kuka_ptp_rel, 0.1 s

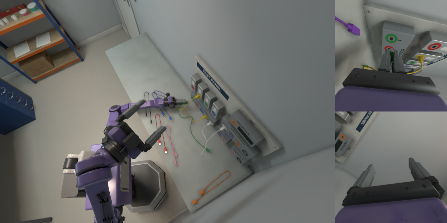R joints 157 1 104 31 89 82 -148, 407 62 785, 71 69 -16, -43 60 68, 94. L joints 150 126 26 108 137 9 7, 556 488 96, 99 -13 0, 0 0 100, 12. Torso joints 690. Base. Camera 484 -160 1235, -5 46 -89, 99 -11 -12

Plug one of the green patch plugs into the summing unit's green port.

L: GRIP(0.0)
